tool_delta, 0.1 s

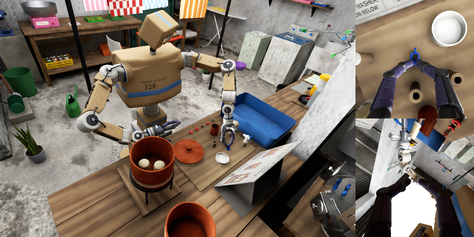R 58 733 817, 89 -16 44, -32 48 82, 15, tips 0 -17 146, 0 15 147. L 392 876 798, 14 91 -40, -94 0 -33, 2, tips 0 9 146, 0 -9 148. Base. Camera 907, 6 65 76, 100 -9 0

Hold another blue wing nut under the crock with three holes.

R500500500500500500501t500500500i500499500 L500500500500500500498t500490495i500517491
